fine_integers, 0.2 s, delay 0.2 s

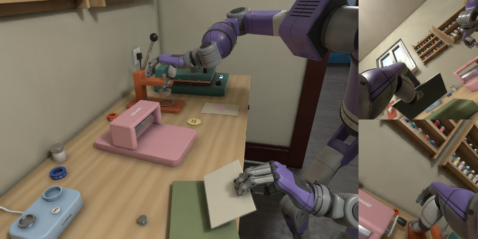R 484 -513 951, 35 -45 -82, 51 -65 57, 49, tips 15 15 124, 21 79 126, 4 79 125, -12 80 122. L 525 5 856, 70 -61 -38, -29 26 -92, 0, tips 16 -40 122, 20 -54 125, 4 -53 124, -12 -51 121. Camera 839 311 1248, -42 -78 -47, -87 49 -4
48379,-51316,95052,24136,8326,2628,4940,1497,1459,12434,2128,7890,12563,384,7908,12528,-1230,7953,12167,52490,545,85584,-9421,20838,-13863,0,1571,-4044,12225,1993,-5450,12539,357,-5315,12421,-1237,-5069,12072

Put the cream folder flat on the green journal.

48382,-51312,95058,24136,8326,2630,4922,1516,1466,12432,2125,7911,12564,388,7915,12524,-1227,7973,12169,52779,186,81023,-10240,22542,-12008,0,1446,-5266,11777,1968,-4004,11890,415,-5062,12195,-1191,-4793,11935
